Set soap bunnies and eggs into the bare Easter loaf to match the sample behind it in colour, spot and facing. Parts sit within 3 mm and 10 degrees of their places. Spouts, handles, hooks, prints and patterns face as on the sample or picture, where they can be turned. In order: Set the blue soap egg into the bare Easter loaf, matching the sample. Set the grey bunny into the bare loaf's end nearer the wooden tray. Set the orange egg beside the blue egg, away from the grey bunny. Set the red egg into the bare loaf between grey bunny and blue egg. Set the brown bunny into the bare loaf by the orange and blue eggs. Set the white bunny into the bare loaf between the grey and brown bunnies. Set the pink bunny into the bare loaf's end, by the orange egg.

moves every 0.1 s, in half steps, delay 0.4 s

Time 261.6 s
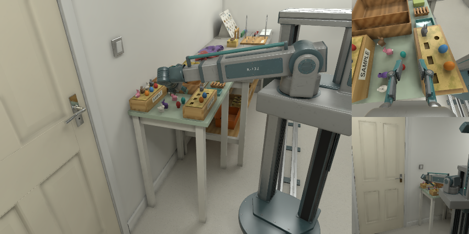C529 R495638570532564570589504455039e500597523

hold
hold
R505520506
R508540514
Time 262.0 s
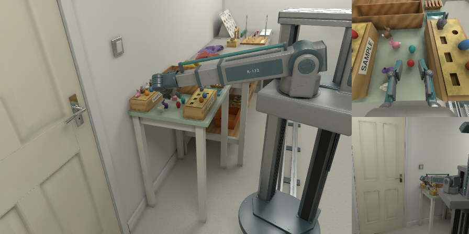C529 R488646573530564570592500461039e494604526

R511558522
R512564526
R511558524
R508550521
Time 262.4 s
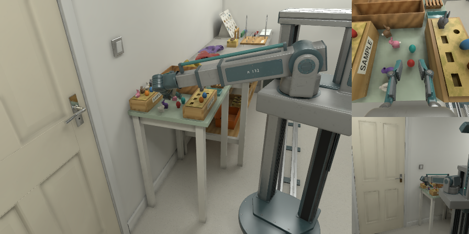C529 R488648574530564570592500461039e494605526

R506536515
R506526511500500500461
hold
R500504503
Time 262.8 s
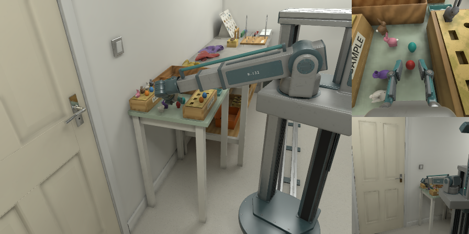C529 R490657578530564570592500461039e495612529

hold
R500498500
hold
hold
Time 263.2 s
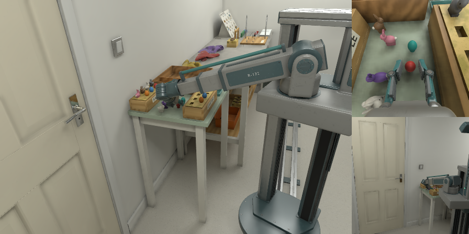C529 R491661579530564570592500461036e496617531

hold
hold
R503476500500500503500
R507450502501500504500
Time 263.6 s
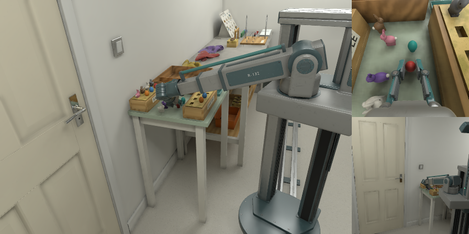C529 R491661579530564570592500461025e496616531

R525418504503502508500
R545402507506506511500
R572400509506512511500
R593408511504516509500
R612426514502518503500
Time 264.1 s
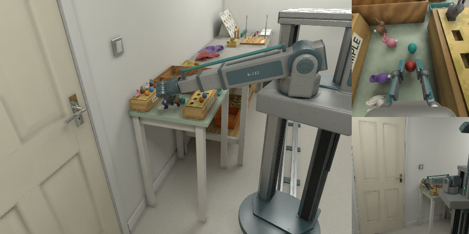C529 R491657580529565570592501461024e497614531

R624444515500520500500
R632468517499522496500
R634484516497524492500
R622502514496524491500
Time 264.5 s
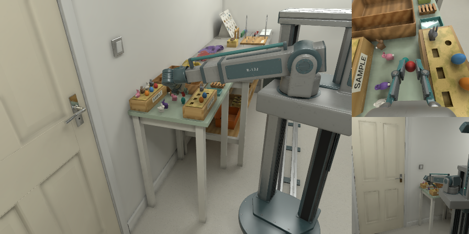C529 R502642581530565570589507456024e506601531

R603514511496520491500
R573526508496516491500
R544532505
R522526503
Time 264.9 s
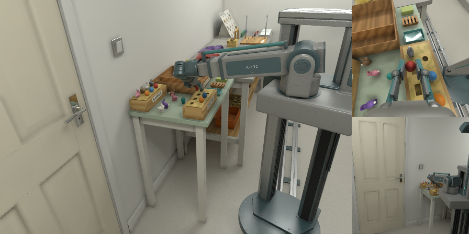C529 R521636583538565566584505446024e520595534

hold
hold
hold
hold
